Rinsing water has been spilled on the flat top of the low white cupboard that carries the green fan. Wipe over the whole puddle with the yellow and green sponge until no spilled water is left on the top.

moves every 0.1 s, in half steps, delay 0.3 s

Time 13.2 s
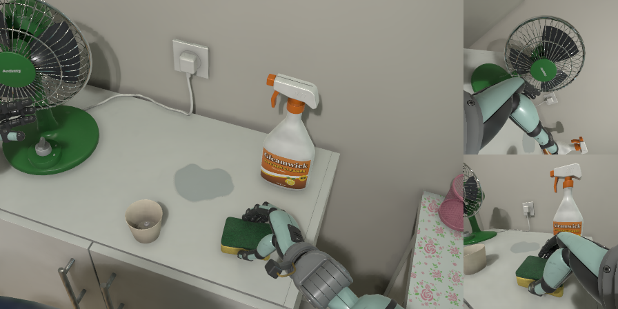C548 R514710387438573530518476595057t515510625i521581625m504583625r488582622e590697284 L416655407597497523521471407096t515512623i521394624m504394625r487393622e373723333

R497496499i500494500m500494500r500493500
R495484507500506500500t499506499i500497500r500493500
R489470518498512501500t499503500r500493500e485498538
R482464526498522501500t499502500m500496500r500494499
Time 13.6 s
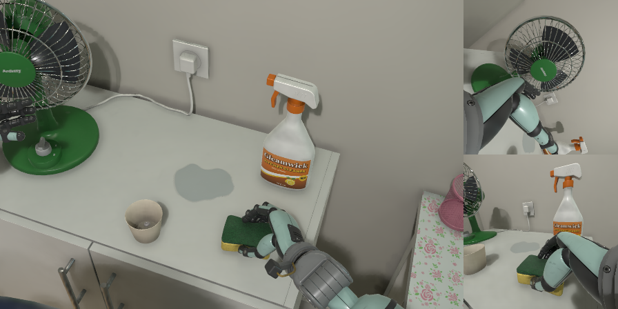C548 R514710387438573530518476595044t516520624i521576625m504581625r487580622e590697284 L416655407597497523521471407096t515512623i521394624m504394625r487393622e373723333

R479468532499530498500t499501500
R476476539500536500500i500501501r501495499
R473484547500540500500t499502500
R473496550500540500500m500498500
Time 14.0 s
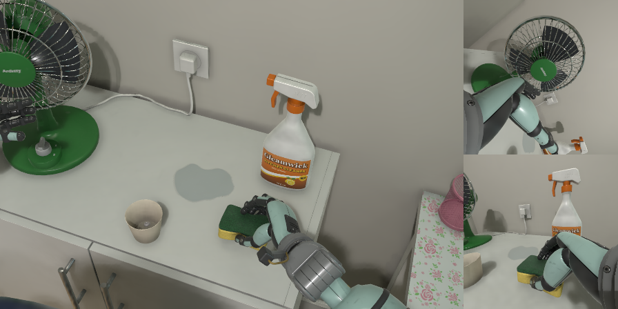C548 R512705391441573535526477594042t517519624i521573625m504578625r487576622e587697290 L416655407597497523521471407096t515512623i521394624m504394625r487393622e373724333

R473504550502540499500i500501500
R474514544502538499500t499504500r500497500
R476520539500536500500e428514547
R480524530500530500500
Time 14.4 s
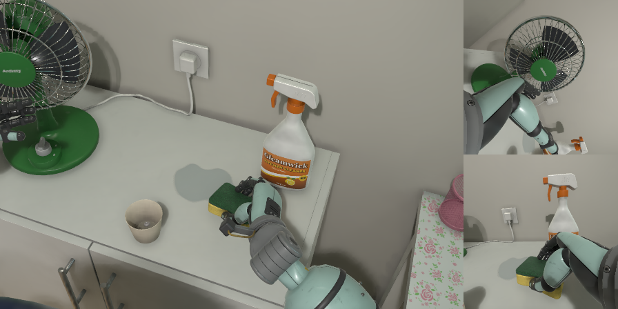C548 R507702401452573549551477583045t516516625i521575626m504577626r488574622e573703303 L416655407597497523521471407096t515512623i521394624m504394625r487393622e373723333

R485524522500526500500
R488526516500518500500
R491522512499512498500t499504499
R495514507
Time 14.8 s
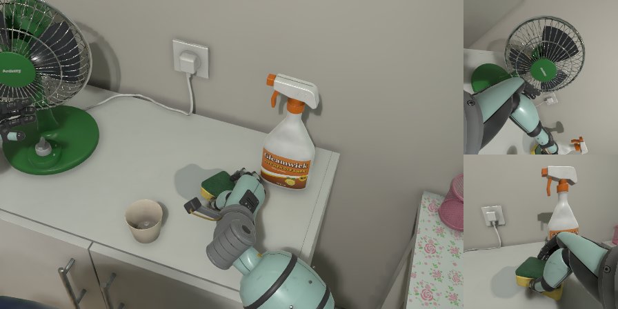C548 R503706411466573560570477567047t516515625i521575625m504577626r487574622e559707313 L416655407597497523521471407096t515512623i521394624m504394625r487393622e373723333

R498506501502502499500
hold
hold
R495500519
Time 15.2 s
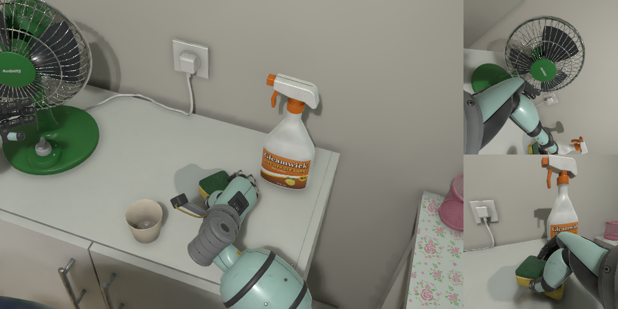C548 R502711414473573563576476560047t516514625i521575625m504577626r487574622e552709315 L416655407597497523521471407096t515512623i521394624m504394625r487393622e373723333

R489498543
R486498556e472474536
R486500561
R486500561
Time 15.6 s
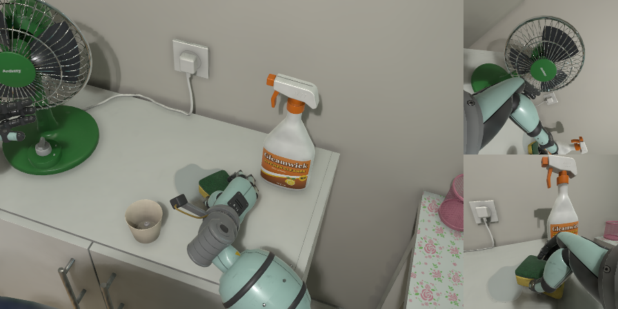C548 R501711415473573563577476560047t516514624i521575625m504577626r487573622e551709315 L416655407597497523521471407096t515512623i521394624m504394625r487393622e373723333

R482498558
R471498546500496500500
R458500528500494500500
R450500500500490500500
